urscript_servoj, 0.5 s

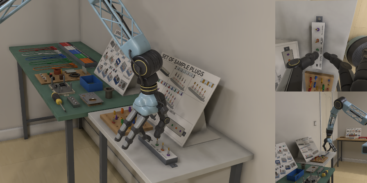R joints -14 48 -34 103 50 37 118, 746 -124 71, 13 3 -99, -97 -20 -13, 14, tips 0 -20 176, 30 124 157, 0 18 178, -30 125 157. Torso joints 527. Camera 367 -1213 676, 26 90 -36, 96 -27 3
servoj([-0.2382, 0.8463, -0.5965, 1.8009, 0.8718, 0.6482, 2.0510])
rq_move(232)
set_thumb([0.000, -0.020, 0.176])
set_index([0.030, 0.124, 0.157])
set_middle([0.000, 0.018, 0.178])
set_ring([-0.030, 0.125, 0.157])
set_torso([0.527])

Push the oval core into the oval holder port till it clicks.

servoj([-0.2582, 0.8267, -0.6265, 1.7964, 0.8378, 0.6855, 2.0832])
rq_move(230)
set_middle([0.000, 0.017, 0.178])
